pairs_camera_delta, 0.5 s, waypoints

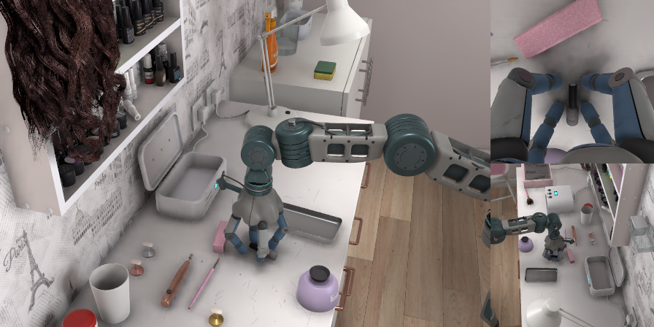R 26 186 1264, -1 84 55, 98 -10 16, 45, tips 0 -32 157, 32 0 157, 0 32 157, -32 0 158. Camera 1612, 1 -84 -54

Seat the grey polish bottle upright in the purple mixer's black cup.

position x=+1 y=+0 z=+2 grip=-16 thumb thumb_x=+0 thumb_y=+9 thumb_z=+0 index index_x=-9 index_y=+0 index_z=+0 middle middle_x=+0 middle_y=-9 middle_z=+0 ring ring_x=+8 ring_y=+0 ring_z=+0
